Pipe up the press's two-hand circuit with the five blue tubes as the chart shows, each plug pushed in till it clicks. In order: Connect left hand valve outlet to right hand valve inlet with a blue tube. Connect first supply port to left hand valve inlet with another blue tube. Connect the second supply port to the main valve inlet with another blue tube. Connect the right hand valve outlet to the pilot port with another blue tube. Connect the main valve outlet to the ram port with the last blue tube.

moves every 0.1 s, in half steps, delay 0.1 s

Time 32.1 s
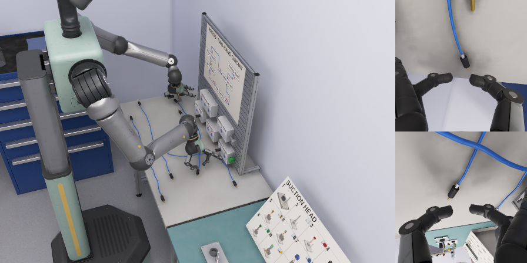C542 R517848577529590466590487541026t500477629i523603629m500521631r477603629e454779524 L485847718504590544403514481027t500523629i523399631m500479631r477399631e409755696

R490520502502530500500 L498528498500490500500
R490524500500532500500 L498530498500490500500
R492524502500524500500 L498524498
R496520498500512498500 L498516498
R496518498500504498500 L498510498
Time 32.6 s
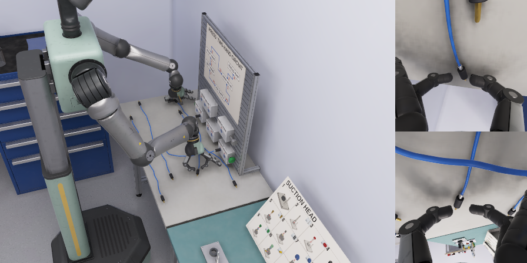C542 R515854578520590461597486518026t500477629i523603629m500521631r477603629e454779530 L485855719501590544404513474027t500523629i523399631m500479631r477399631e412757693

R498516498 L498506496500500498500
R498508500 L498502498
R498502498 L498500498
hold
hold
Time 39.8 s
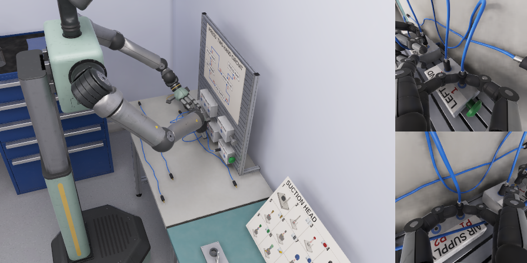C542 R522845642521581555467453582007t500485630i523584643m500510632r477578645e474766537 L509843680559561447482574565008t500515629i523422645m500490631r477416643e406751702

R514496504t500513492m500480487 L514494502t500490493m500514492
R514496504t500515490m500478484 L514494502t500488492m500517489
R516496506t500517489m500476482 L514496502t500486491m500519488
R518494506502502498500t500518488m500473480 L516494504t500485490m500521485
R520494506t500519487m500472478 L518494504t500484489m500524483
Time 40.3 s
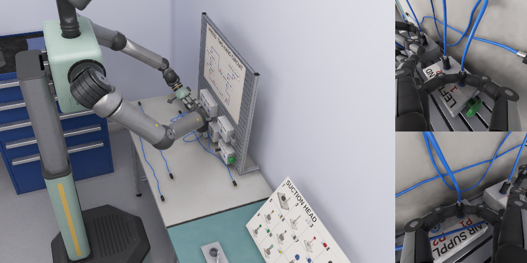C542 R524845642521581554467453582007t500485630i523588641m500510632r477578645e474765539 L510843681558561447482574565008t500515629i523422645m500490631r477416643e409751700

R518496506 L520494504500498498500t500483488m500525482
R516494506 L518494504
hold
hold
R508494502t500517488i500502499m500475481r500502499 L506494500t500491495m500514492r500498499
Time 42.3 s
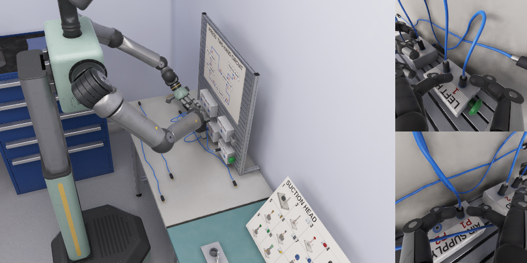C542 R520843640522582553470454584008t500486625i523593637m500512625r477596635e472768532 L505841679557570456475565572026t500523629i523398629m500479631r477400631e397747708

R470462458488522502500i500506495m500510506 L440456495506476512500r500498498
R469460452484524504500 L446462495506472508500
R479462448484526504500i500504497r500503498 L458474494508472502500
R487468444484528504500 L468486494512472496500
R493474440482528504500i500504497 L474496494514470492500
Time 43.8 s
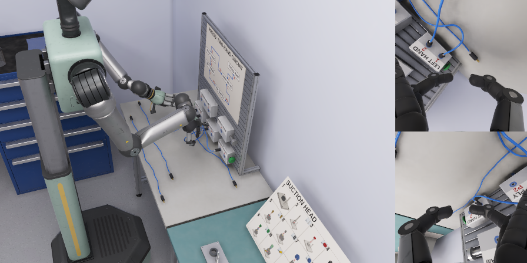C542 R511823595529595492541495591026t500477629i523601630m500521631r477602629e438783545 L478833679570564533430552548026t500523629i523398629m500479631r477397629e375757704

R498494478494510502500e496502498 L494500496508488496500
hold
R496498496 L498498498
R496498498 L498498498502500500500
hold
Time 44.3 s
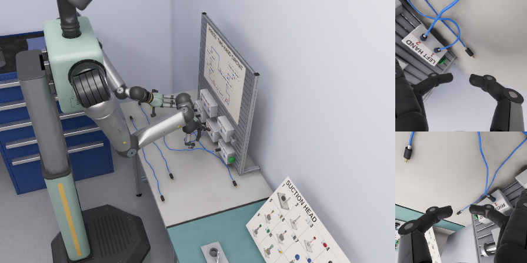C542 R511823591527595486547500588026t500477629i523601631m500521631r477602629e437784545 L477833679568561541427552545026t500523629i523398629m500479631r477397629e376761701

hold
R504500492500502500500 L500498498498496502500
R508504482500506500500 L498498500492492504500
R512508470502510502500 L496498500486486508500
R514512458504512504500 L492498500480480514500
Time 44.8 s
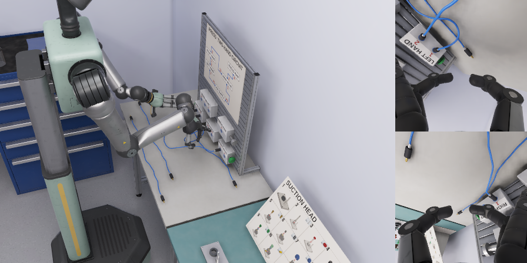C542 R512823589526595485549500587026t500477629i523601631m500521631r477602629e438784543 L477833679565564542424551540026t500523629i523398629m500479631r477397629e376760701

R519514446506516506500 L492498498478478516500
R523516440506518506500 L494498500478478514500
R523518438506520506500 L494498500476476514500e462536462
R523516440506520504500 L494498500478478516500
R525516442504518504500 L494498500480480518500
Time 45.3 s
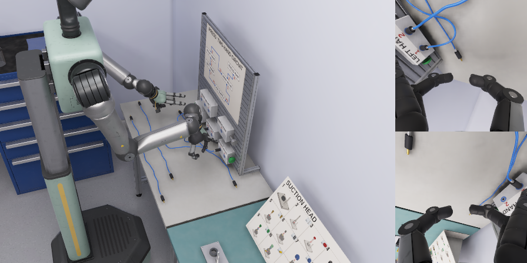C542 R518828574519597487563498578026t500477629i523601631m500521631r477602629e438785539 L475834680546580538412545511026t500523629i523398629m500479631r477397629e368767694

R527516444504518506500 L494500504478480520500
R531516450506520506500 L494498506478482520500
R537516452506522506500 L494500506480482524500
R542516458506522506500 L498498506480482526500
R546516463506522506500 L500498506478482524500
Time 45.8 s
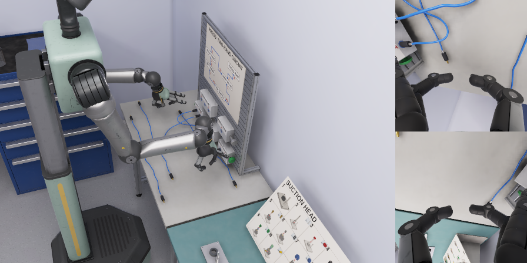C542 R527833560511599489577499564026t500477629i523601631m500521631r477602629e445783536 L473835680522594526404526487026t500523629i523398629m500479631r477397629e372786657

R544514470506520506500 L500498504478482524500
R536510476504518504500 L500496504482482524500
R524506482502514502500 L500496504486486518500
R514502488502510502500 L498496502490490512500
R506500494 L498496502494496508500
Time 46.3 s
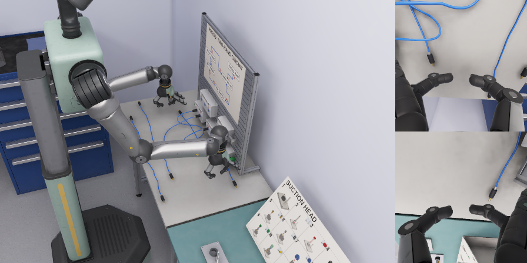C542 R537836553504600492587500550026t500477629i523601631m500521631r477602629e453780533 L472835681500600510404503470026t500522629i523398629m500479631r477397629e389787644

hold
L500498500500500500500
R498498500
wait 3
R496496500
hold
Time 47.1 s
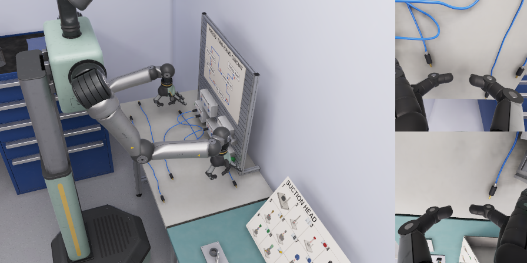C542 R538836553504600492587500549026t500477629i523601631m500521631r477602629e454780533 L472835681497600508405500469026t500523629i523398629m500479631r477397629e390787644

hold
R498500502500502502500 L496500500
R496510502498504506500 L496512500496500506500
R496520504496506512500 L496528500492500514500
R496534506494510520500e546474503 L500544502490500520500
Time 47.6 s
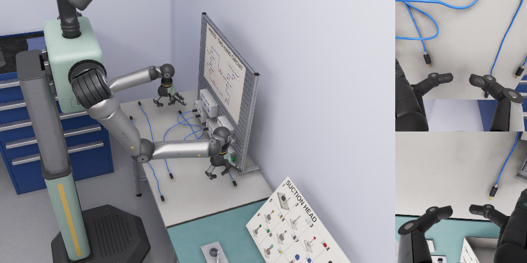C542 R537838553500600491588504547026t500477629i523601631m500521631r477602629e456778534 L472837681494600506405496469026t500522629i523398629m500479631r477397629e393786645

R496544506494512522500e556466501 L502556506490500520500
R500548506496508514500 L504556506492502512500
R504548504498504506500 L506548504
R504536502 L502530500500500500500
R500522500 L494514498
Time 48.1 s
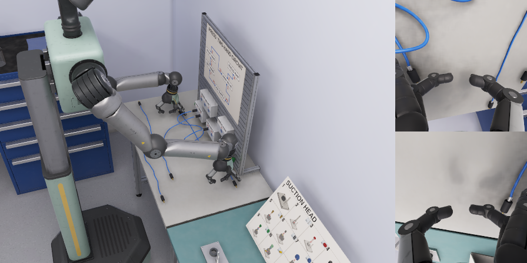C542 R538851554486598488590518540026t500477629i523601631m500521631r477602629e468771533 L473851682482598500406482471026t500522629i523398629m500479631r477397629e400784651

R488510496 L478506492
R474504490 L460500486
R456500484 L444498479i500499499
R444498481 L440498477i500501500
R438498479i500502498 L448492481502500500500
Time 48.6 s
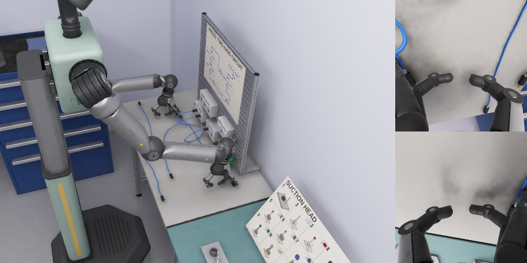C542 R532853552487598488590517540026t500477629i523602630m500521631r477602629e458777531 L464853679482598500406483471026t500523629i523397629m500479631r477397629e389787645

R440496477 L464484488506500498500i500499499
R456488482498500498500 L492470498514498496500
R476478492494502494500 L518462508524498492500
R502470502490502486500 L542474516530498490500
R524466510488502478500i500502498 L554492521532498488500i500498498
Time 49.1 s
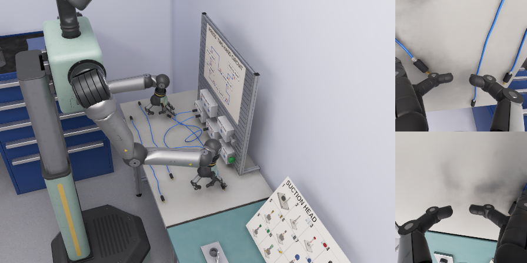C542 R521850548491599486591514539026t500477629i523601630m500521631r477602629e445783530 L461846678487598514406492468026t500523629i523398630m500479631r477397629e381787651

R542480516486502472500 L560502525534498488500
R552496517484502468500 L558506525534498488500
R556506517484504468500 L546504521528498488500
R554508517484504470500 L532502516520498490500
R542506512488502476500 L514500506
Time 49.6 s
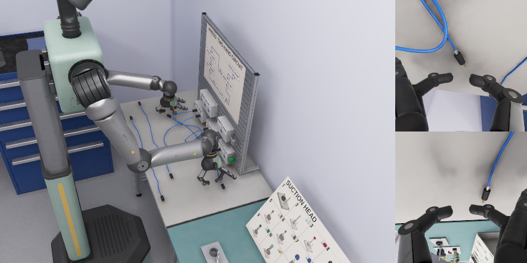C542 R535848553517594471593495536026t500477629i523601630m500521631r477602629e458777518 L477847685496591542407512466026t500523629i523399631m500479631r477397629e390780672

R528502508492500482500 L502498502502500498500
R514498504496500488500
hold
hold
hold
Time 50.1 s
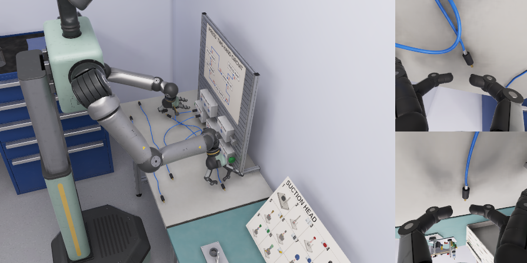C542 R540848554527590465592486536026t500477629i523601630m500521631r477602629e462774516 L478847686498590544407514466026t500523629i523399631m500479631r477397629e390780672

R502504502502490500500 L500506496500494500500
R504508504502478500500 L498512492500488500500
R508510502500472500500 L498518488500482500500
R510512504500468500500 L498522486500478500500
R510514502500466502500 L498522490500482500500
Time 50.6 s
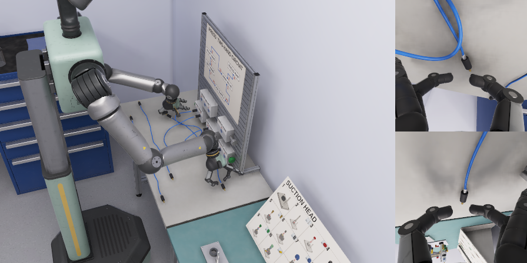C542 R542850555533590470585486551026t500477629i523601630m500521631r477602629e464772512 L478850684493590543411514456026t500523629i523399631m500479631r477397629e394780670

R506514504502470502500 L498518494502488500500
R504516502502480500500 L498516496500494500500
R500518502 L498516498
R500516500500498500500 L498512500
R498512500 L498508502
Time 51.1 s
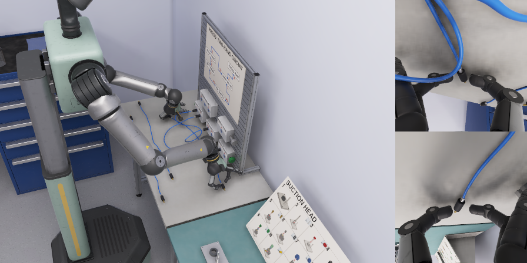C542 R544855556537590477574486566026t500477629i523601631m500521631r477602629e467770510 L478856683489590542415514449026t500522629i523399631m500479631r477397629e396780668

R498506500 L498504500
hold
hold
Rt500502501i500501499m500498500 Lt500499501i500498498m500502500
Rt500505501m500495500 Lt500496501m500506500
hold
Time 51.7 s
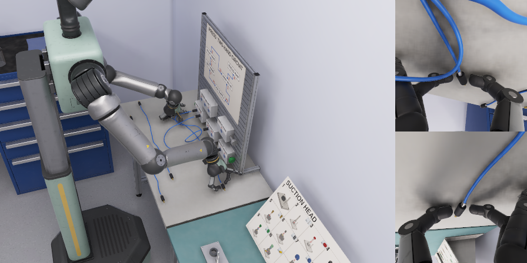C542 R544857556537590477574487566024t500478629i523601631m500520631r477602629e467770510 L478856683489590542415513449024t500522628i523399631m500480631r477397629e396780668

R498500500t500504500i500502498m500495500 Lt500496500i500498498m500506499
Rt500503500m500495500 Lt500497500m500506499
Rt500503500m500495500 Lt500497500m500506499
Rt500503500m500495500 Lt500497500m500505500
Rt500504500m500501500 Lt500498499i500498498m500505498r500501501
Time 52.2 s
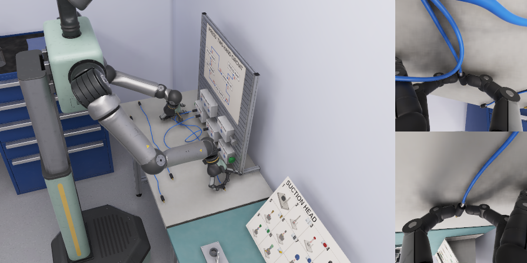C542 R544857556537590477574487566012t500483629i523600632m500513631r477602629e467770510 L478856683489590542415513449011t500517629i523400631m500488631r477397629e396780668

Rt500502498i500502498m500495497 Lt500491495i500501500m500515491r500505505
Rt500508494i500499500m500485490r500496503 Lt500485490i500504503m500524482r500506505
Rt500513491i500497503m500476483r500494505 Lt500483489i500506504m500525481r500506505
Rt500513491i500494504m500478485r500494505 Li500505504m500525482r500506505
R498500500t500511493i500493505m500482490r500494505 Lt500482489i500503502r500506505
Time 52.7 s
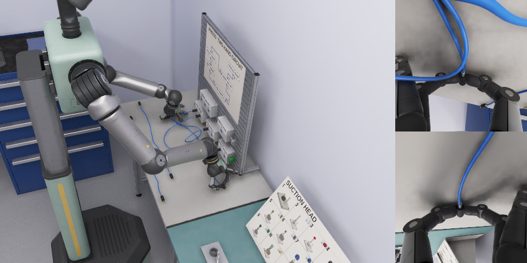C542 R544857556537590477574487566008t500485629i523596635m500510629r477598633e467770510 L478856683489590542415514449008t500516629i523407637m500491630r477403634e396780668

Rt500508495i500493505m500488494r500494505 Li500503502r500507505
Ri500493504r500493505 Lm500526481
Rt500510494i500493504m500485492r500493504 Lt500482488i500505503
R498500498t500512493m500482490 Lr500504502
Rt500513491i500493504m500480487r500495503
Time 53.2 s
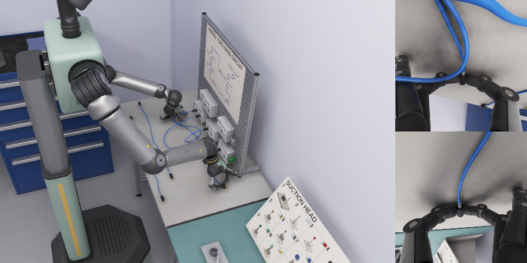C542 R544857556537590478574486566008t500485629i523590639m500510630r477588640e467770510 L478856683489590542415514449008t500516630i523409638m500491631r477412640e396780668

Rt500515490i500493504m500478485r500493504 Lt500481488i500506504r500505503
Rt500516488m500476482r500493504 Li500507504r500505503
Ri500493504r500496502
Rt500518488m500475482r500497501 L494500502
R490496494500498500500 L490496500500502500500
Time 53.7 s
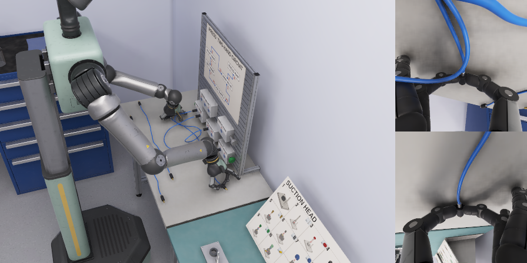C542 R544857556537590478574486566008t500485629i523589639m500510630r477580644e467770510 L478856683490590542415514449007t500515630i523411639m500490631r477418644e396780668

R478488490502496500500r500498501 L484488496500506500500t500481487i500507504m500527479
R462476484502492500500i500493504m500474481r500498501 L474478492498510498500
R448466481504490500500t500516489i500494503m500476483 L464468488498514494500t500482488i500506503m500526481
R434464479508490500500t500514491i500495502m500479487r500498501 L450464487498518492500t500486491i500506503m500521486r500502501
R422466477508488500500t500515489m500477484r500499500 L442464487496520492500t500489493i500505502m500516490
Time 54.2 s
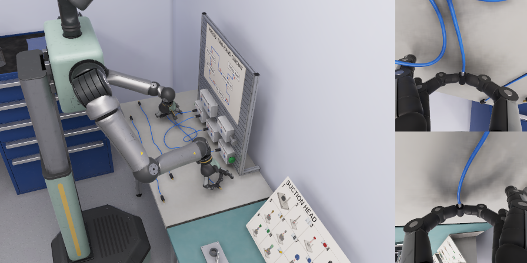C542 R533850552539591485569483570007t500485629i523580644m500510631r477578645e458772497 L470850680498591542411517459007t500515630i523419644m500490631r477418644e382781672

R412466475508486502500t500517488i500498501m500475482 L434468487496520492500t500488492i500504502m500519488r500501500
R410468475508486502500t500518487m500474480e445492437 L432470485496520492500t500486491m500521486
R408470475508486502500e449484437 L432470485496522490500t500484489i500501500m500524483
R408470475508488504500e451478439 L432470487496522490500t500483488m500526481r500502500
R406470475508486504500 L432470487496520490500t500481487m500528478r500502501
